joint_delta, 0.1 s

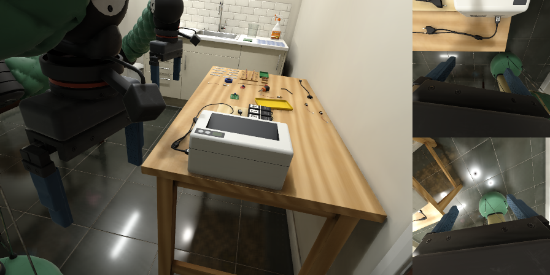R joints 110 23 -85 106 -69 97 -95, 635 78 283, 0 0 -100, 0 -100 0, 110. L joints -57 84 88 129 108 -116 37, 438 544 250, 0 0 -100, 0 -100 0, 110. Torso joints 496. Base. Camera 827 -87 493, -30 81 -51, 91 40 9

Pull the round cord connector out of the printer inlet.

R500492498493499501501500 L498495497495495502490500 B489464500
